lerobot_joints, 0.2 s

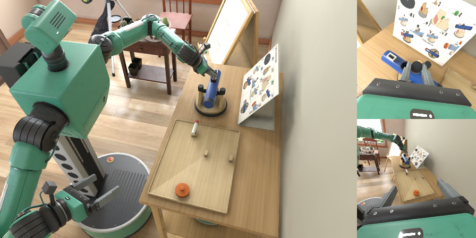R joints -12 52 54 130 -54 81 -52, 369 -372 407, 45 84 -30, 87 -34 36, 110. L joints 60 71 -63 122 39 -81 -105, 595 418 225, 64 29 -71, 42 -91 0, 28. Torso joints 638. Base. Camera 690 -663 1100, -18 63 -75, 97 23 -4
{"right_j1.pos": -12.3, "right_j2.pos": 52.4, "right_j3.pos": 53.7, "right_j4.pos": 129.9, "right_j5.pos": -54.3, "right_j6.pos": 80.5, "right_j7.pos": -52.1, "right_grip.pos": 100, "left_j1.pos": 60.0, "left_j2.pos": 71.2, "left_j3.pos": -62.8, "left_j4.pos": 122.4, "left_j5.pos": 38.6, "left_j6.pos": -80.9, "left_j7.pos": -104.6, "left_grip.pos": 26, "t1.pos": 638.4, "forward.pos": 0.0, "left.pos": 0.0, "turn_left.pos": 0.0}

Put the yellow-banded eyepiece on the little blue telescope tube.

{"right_j1.pos": -12.3, "right_j2.pos": 52.5, "right_j3.pos": 53.7, "right_j4.pos": 129.8, "right_j5.pos": -54.3, "right_j6.pos": 80.5, "right_j7.pos": -52.2, "right_grip.pos": 100, "left_j1.pos": 59.5, "left_j2.pos": 73.6, "left_j3.pos": -62.2, "left_j4.pos": 121.4, "left_j5.pos": 39.0, "left_j6.pos": -80.6, "left_j7.pos": -103.8, "left_grip.pos": 0, "t1.pos": 638.4, "forward.pos": 0.0, "left.pos": 0.2, "turn_left.pos": 0.0}
